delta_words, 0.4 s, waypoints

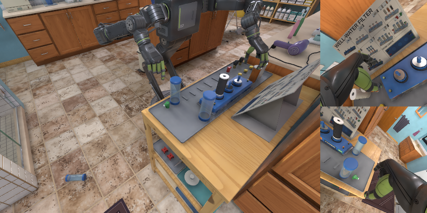R -29 383 612, 1 100 0, 61 -1 -79, 52, tips 15 1 124, 15 92 126, 6 44 75, -10 40 66, -22 39 60. L 499 433 758, 1 100 -3, -56 3 83, 63, tips 15 -8 125, 24 -86 126, 6 -86 125, -10 -41 66, -22 -39 59. Base. Camera 1379, -2 70 71, 100 3 0

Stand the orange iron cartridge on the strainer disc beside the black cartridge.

R right 0 tipaway 0 open 1t500500500m500500501r500500499l500500500 L right 81 down 14 away 54 ccw 3 open 1t500501500i500499500m500500500r500500500l500500500 B500500500
